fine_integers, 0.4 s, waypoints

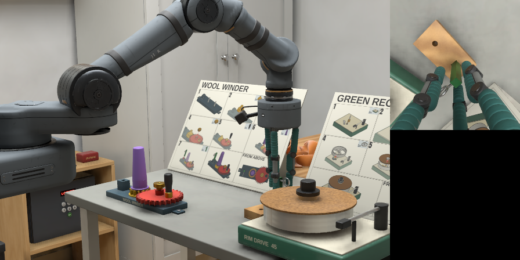R 595 -242 75, -1 0 -100, 12 99 -1, 32. Base. Camera -551 -1209 482, 66 73 -18, 74 -68 -2
59517,-24164,7522,-1874,-31303,74,3177,0,0,0

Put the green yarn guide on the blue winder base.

59531,-24190,7578,-1877,-31365,-34,780,1,17,0
